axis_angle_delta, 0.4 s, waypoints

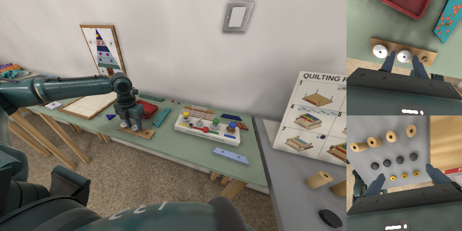R 314 -475 141, 0 0 -100, 0 -100 0, 110. L 398 328 30, 0 0 -100, 1 -100 0, 46. Base. Head 21 40. Camera 109 30 405, 72 27 -64, 35 -94 0

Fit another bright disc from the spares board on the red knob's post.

right position: 0.0 0.0 0.0
left position: 0.0 0.0 -0.2; rotation: -0.32 -0.95 0.02 0.1; gripper: 2.5
base: 0.0 0.0 0.0
